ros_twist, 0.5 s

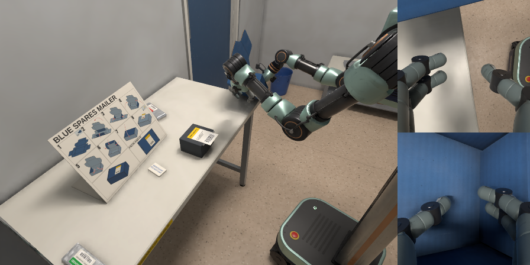R 654 -113 61, 44 33 -84, 36 -92 -17, 36, tips 0 -24 145, 12 24 146, -12 34 149. L 566 98 153, 13 -48 -87, -99 -6 -12, 40, tips 0 29 145, 12 -28 147, -12 -28 146. Base. Camera 1 881 750, 58 -50 -64, -69 -72 -6

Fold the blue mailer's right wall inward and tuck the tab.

right_twist: {linear: {x: -0.002, y: 0.000, z: 0.001}, angular: {x: 0.00, y: 0.00, z: 0.00}}
right_gripper: {position: 0.025}
right_thumb: {thumb_x: 0.000, thumb_y: 0.010, thumb_z: -0.001}
right_index: {index_x: 0.000, index_y: -0.008, index_z: 0.000}
right_middle: {middle_x: 0.000, middle_y: -0.018, middle_z: -0.002}
left_twist: {linear: {x: -0.001, y: 0.014, z: -0.002}, angular: {x: 0.01, y: 0.03, z: 0.09}}
left_gripper: {position: 0.054}
left_thumb: {thumb_x: 0.000, thumb_y: 0.017, thumb_z: 0.000}
left_index: {index_x: 0.000, index_y: -0.020, index_z: 0.000}
left_middle: {middle_x: 0.000, middle_y: -0.018, middle_z: -0.001}
cmd_vel: {linear: {x: 0.000, y: 0.000}, angular: {z: 0.000}}
